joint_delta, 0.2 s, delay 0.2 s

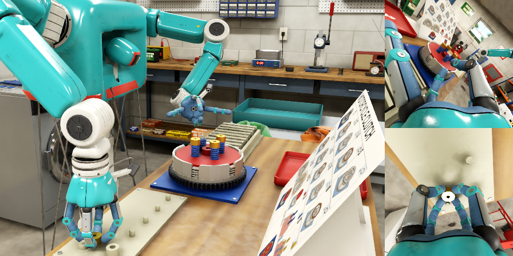R joints 78 93 -122 96 -76 43 -98, 336 -569 871, -1 0 -100, 28 -96 -1, 21, tips 0 -18 123, 17 0 123, 0 16 122, -21 0 123. L joints 84 25 -127 113 -55 -72 -39, 388 -43 979, 52 -85 1, 0 2 100, 12, tips 0 13 123, 96 0 109, 0 -13 123, -93 0 111. Torso joints 509. Base. Camera 657 -1074 1242, -26 92 -28, 96 28 2

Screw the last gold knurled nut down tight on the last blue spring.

R529533512522491541501484t500512494i485500492m500487493r515500494 L500500500501500499499499t500500500i500500500m500500500r497500497 B500500500
